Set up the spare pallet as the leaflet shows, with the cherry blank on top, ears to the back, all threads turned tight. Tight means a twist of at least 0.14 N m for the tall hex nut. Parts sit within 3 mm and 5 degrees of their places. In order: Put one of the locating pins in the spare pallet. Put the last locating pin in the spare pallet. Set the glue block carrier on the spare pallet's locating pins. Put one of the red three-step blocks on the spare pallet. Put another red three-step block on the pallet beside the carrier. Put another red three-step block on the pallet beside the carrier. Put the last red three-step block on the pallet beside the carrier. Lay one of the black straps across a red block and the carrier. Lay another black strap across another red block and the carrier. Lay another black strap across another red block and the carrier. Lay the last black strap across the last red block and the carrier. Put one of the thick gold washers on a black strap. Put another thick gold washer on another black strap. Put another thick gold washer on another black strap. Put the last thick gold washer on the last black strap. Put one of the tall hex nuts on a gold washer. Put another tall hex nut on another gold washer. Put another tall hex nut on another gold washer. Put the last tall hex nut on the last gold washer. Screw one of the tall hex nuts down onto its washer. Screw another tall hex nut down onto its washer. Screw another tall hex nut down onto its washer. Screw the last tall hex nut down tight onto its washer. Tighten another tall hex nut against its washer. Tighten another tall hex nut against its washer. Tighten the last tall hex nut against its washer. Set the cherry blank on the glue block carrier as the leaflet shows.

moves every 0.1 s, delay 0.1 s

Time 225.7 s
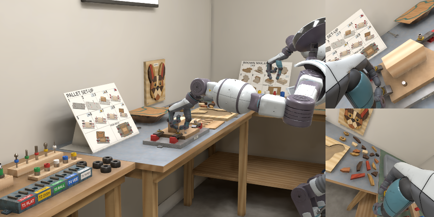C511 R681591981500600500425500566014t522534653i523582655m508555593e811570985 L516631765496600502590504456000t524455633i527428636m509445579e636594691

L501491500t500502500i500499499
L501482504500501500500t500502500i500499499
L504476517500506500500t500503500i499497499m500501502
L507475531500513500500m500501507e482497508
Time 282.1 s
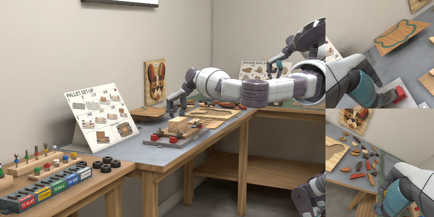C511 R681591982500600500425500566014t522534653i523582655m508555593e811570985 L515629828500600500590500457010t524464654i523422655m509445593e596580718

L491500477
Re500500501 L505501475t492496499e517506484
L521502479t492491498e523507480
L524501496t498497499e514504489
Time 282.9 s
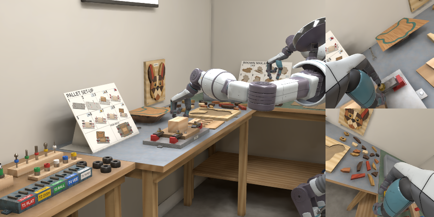C511 R681591981500600500425500566014t522534653i523582655m508555593e811569985 L522629824500600500590500457013t521463653i522414656m509445593e602581711

L477500518i501506499
L475500503i500501500
L484501488
L490500479i499499500
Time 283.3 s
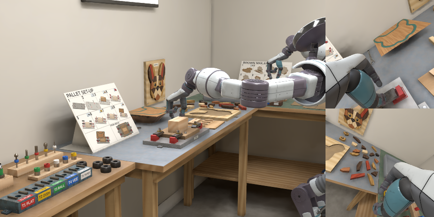C511 R681591982500600500425500566014t522534653i523582655m508555593e811569984 L515629829500600500590499457010t524464653i524422655m509445593e596580718

L491500476t494498500
L505501475t492495499
L521502480t493491498
L524501496t499497499
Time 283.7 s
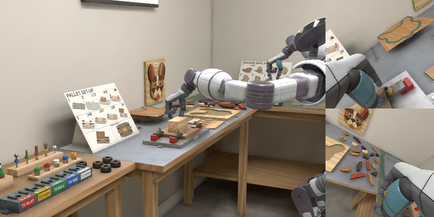C511 R681591981500600500425500566014t522534653i523582655m508555593e811569984 L516629819500600500590500457010t521464653i523421655m509445593e600581713

L516498513t501500500
L511499521
L510501525
L495501523i501510498
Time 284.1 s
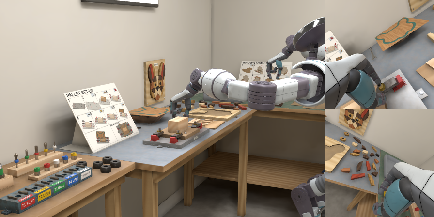C511 R681591981500600500425500566014t522534653i523582655m508555593e811569984 L522629823499600500590500457013t521463653i522413656m509445593e602581711

L477499518i501507499
L475500503i500501500
L484501488
L490500479
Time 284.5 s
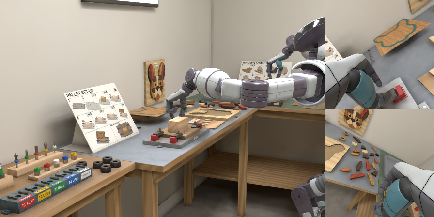C511 R681591981500600500425500566014t522534653i523582655m508555593e811569984 L515629828500600500590500457010t525464653i523422655m509445593e596580718

L491500477t493499500i500499500
Re500500501 L505501475t492496499e517506484
L521502479t492491498e523507480
L524501496t498497499e514504489
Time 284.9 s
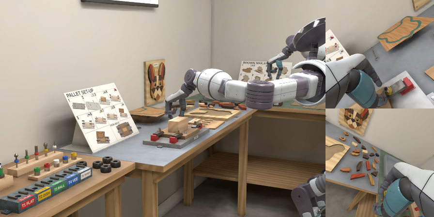C511 R681591981500600500425500566014t522534653i523582655m508555593e811569984 L516629820500600500590500457011t522464653i523421655m509445593e600581713

L516499513t500499500e498499503
L511499522t501501500e490498509
L510500525
L495500523i502510498
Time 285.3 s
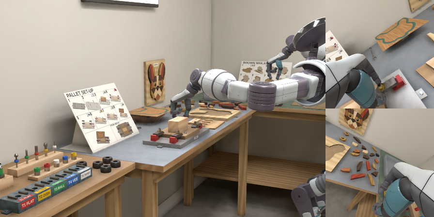C511 R681591981500600500425500566014t522534653i523582655m508555593e811569984 L521629822499600500590501457014t521463653i522412656m509445593e602581711

L477499517i501506499
L475501502i500501500
L484502488
L489500480
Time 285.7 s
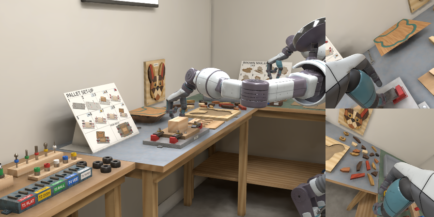C511 R681591981500600500425500566014t522534653i523582655m508555593e812569984 L515629828500600500590500457011t524464653i524422655m509445593e596580718

L491500477t494498500
L505501475i500499500
L521501479t493491498
L524501495t499497499
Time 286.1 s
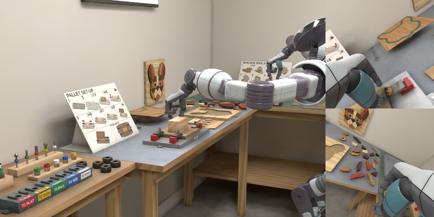C511 R681591981500600500425500566014t522534653i523582655m508555593e811569984 L515629820500600500590500457011t521464653i524421655m509445593e600581713

L516500512
L511500522t502501500
L510500526
L495499524i502510499
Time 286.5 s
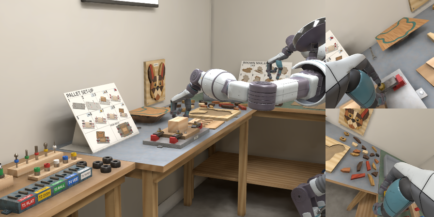C511 R681591981500600500425500566014t522534653i523582655m508555593e811569984 L522629824500600500590500457013t521463653i522413656m509445593e602581711

L477498518i501507499
L475501503i500502500
L484503487i500499500
L490500479i499498500
